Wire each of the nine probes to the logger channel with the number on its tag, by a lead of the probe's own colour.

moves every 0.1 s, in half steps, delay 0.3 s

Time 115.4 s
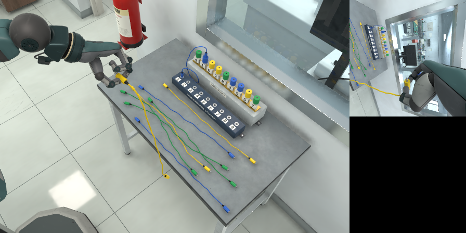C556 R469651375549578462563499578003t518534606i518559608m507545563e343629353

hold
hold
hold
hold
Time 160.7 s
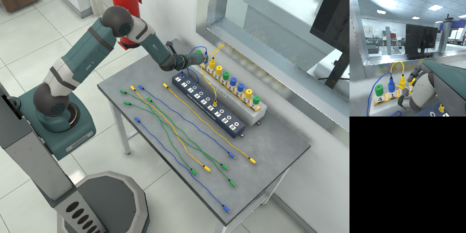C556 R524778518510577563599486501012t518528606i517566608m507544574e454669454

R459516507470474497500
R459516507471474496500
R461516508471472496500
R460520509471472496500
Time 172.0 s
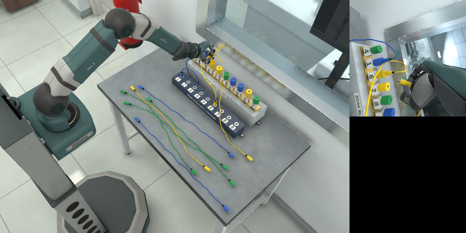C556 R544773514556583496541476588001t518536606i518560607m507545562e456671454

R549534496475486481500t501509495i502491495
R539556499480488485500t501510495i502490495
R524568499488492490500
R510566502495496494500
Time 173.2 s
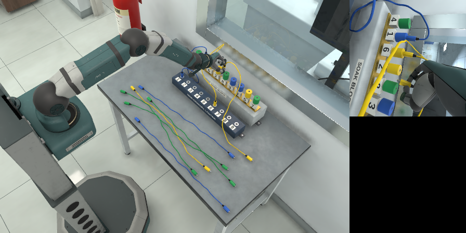C556 R562789513575564486521497598002t518536606i518560607m507545562e465693456

R494496525511502499500
R493496528512502501500
R494496525509502500500
R495498513506500499500t500505497
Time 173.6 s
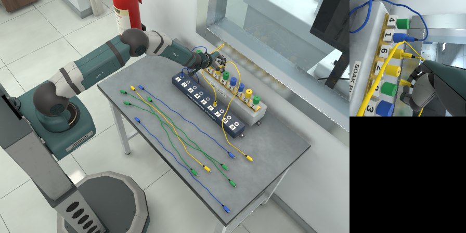C556 R562788515575564488521494598002t518536606i518560607m507545562e464693456

hold
hold
hold
hold
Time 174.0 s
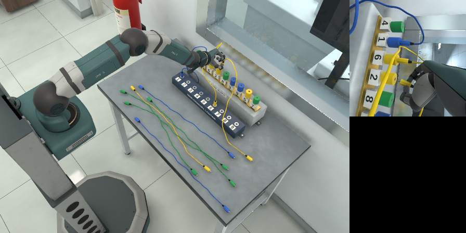C556 R561788519575565491522488597002t518536606i518560607m507545562e464694458

R500502500497498499500
R498504501
R498504501497498499500
hold
Rt500507497i501494497
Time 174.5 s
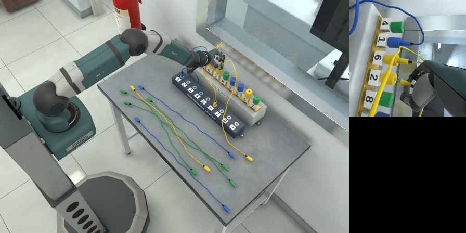C556 R561788519576565491522489597002t518536606i518560607m507545562e464694458

Rt501508496i502493496
Rt501510495i502491496
Rt501511494i502490495
R501504497501502502500t501512493i501489494
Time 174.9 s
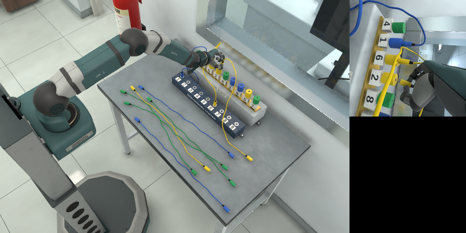C556 R560788519576564491521490597002t518536606i518560607m507545562e464695458

R501506497
R502508499t501512494
R502508499t501510495i502491495
R500508500t501506498i501494498
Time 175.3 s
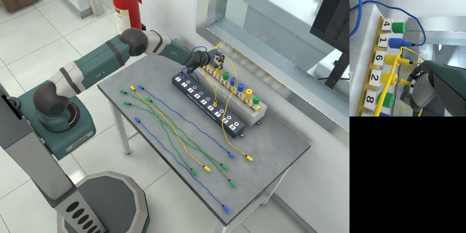C556 R560788519575565490521490597001t518537605i518560607m507545562e464695458

Rt501505498i501495498
Rt501506497i501494497
Rt501508496i501492496
Rt502509496i502491496
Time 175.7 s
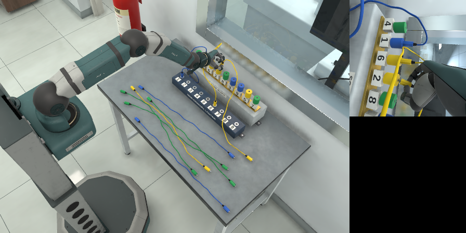C556 R560790519575565490522489597001t517537605i518560607m507545562e464696458

Rt502512494i502488494m500500501
R497504499t503519488i504482489
R492506502t503521486i504480487
R488506503500498500500t504521486
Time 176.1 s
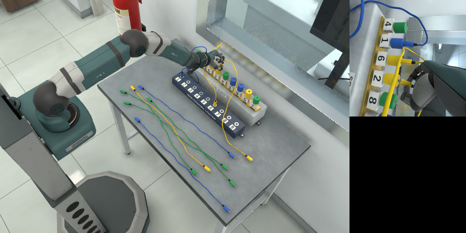C556 R560790519575565491522489597001t517536606i518560607m507545562e464696458

R487508502
R489508501t505522486m500500499
R491510500i504480487
hold
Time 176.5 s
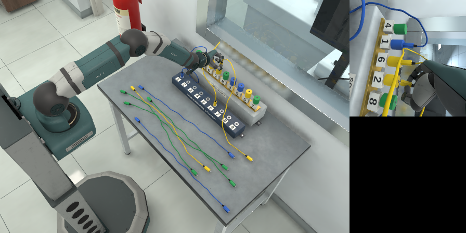C556 R559790520575565491521489597000t516537605i519559607m507545563e464696459

R493510499
hold
hold
R495504498
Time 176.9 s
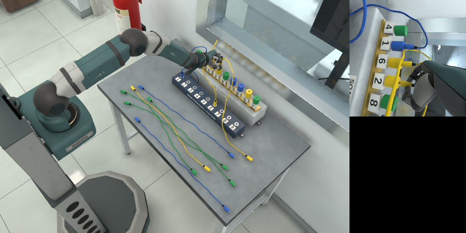C556 R559790520575565491521488597000t515537606i518559607m507545562e463695459

R496498500
R496498500t505515490i503485491m500499503
Rt504503497i501497498m500498507
Rt502492500i499506501m500500508
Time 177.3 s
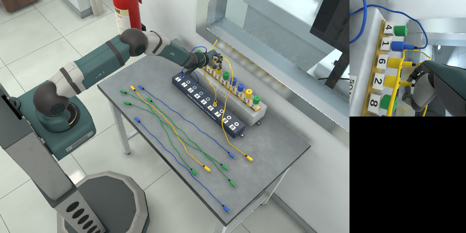C556 R558790520575565491521488597000t514537606i518559607m507545562e463695459

Rt502491501i498507501m500501507
Rt501491502i498507501m500500504
Rt501496500i499505500m499500503
Rt500499500
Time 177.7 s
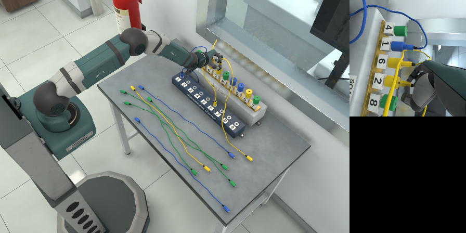C556 R558790520575565491521489597002t516535606i519561607m507543568e463695459

R496494500m500500502
R479480503500498500500t500501500m500500502
R462460505500496500500i500499500
R449434505500494500500
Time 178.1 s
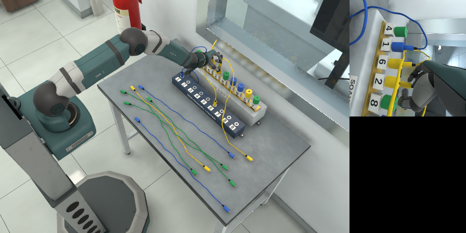C556 R558790520575565491521489597013t518528607i517568608m506544573e463695459

R450420502501496502500
R468428498506504513500i500498500
R488446495512514525500
R505466493515520531500
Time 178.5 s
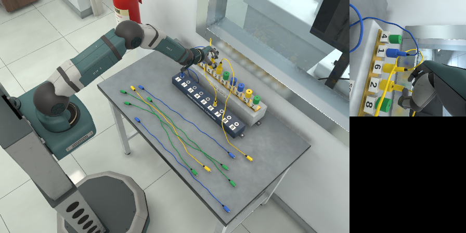C556 R551782521575565493518489598012t518528607i517567608m506544574e460685459

R512478492514520529500
R515486490512522530500
R516486492514522529500
R518490491513524527500
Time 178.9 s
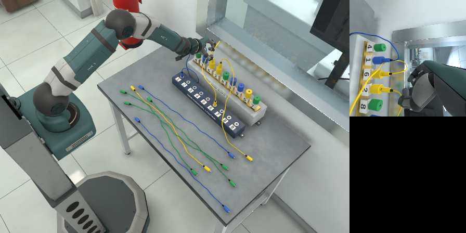C556 R547771520565576493528485595011t518529607i517566608m506544574e456673456

R517492489513524527500
R517494489513524527500
R518494491512524525500
R518494491512526525500
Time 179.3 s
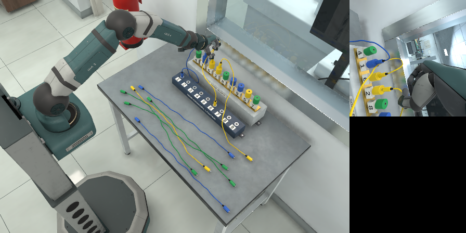C556 R549768518547588492546484587011t518529607i517566608m506544574e457673454

R520496490512526525500
R520496490511526523500
R518496491511526523500
R518496491510528524500
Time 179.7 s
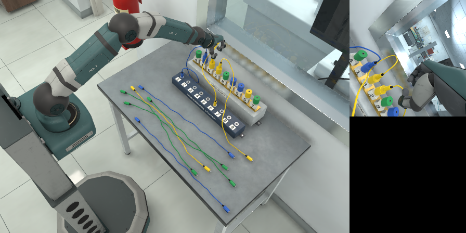C556 R552768516527596494564487576011t518529607i517566608m506544574e459675453

R519496489509528522500
R517498489509524518500
R513498494507520514500
R507500496
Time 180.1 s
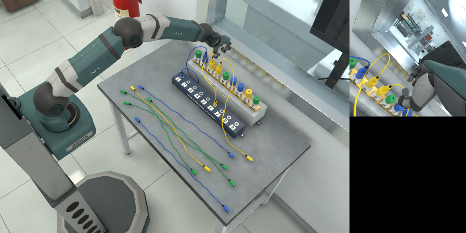C556 R555767515509600498579494561011t518529607i517566608m506544574e462680452

R502500499501504502500
R499500498
R500500500500500500500
R500500500
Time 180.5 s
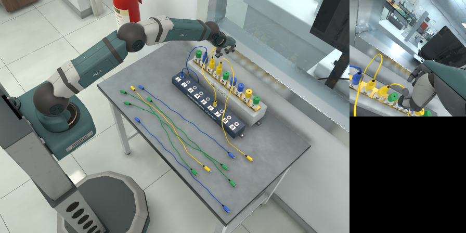C556 R558766514498600502587500549011t518529607i517566608m506544574e464684452

hold
hold
Rt500499501i500501502
Rt500493508i499509510m500501511
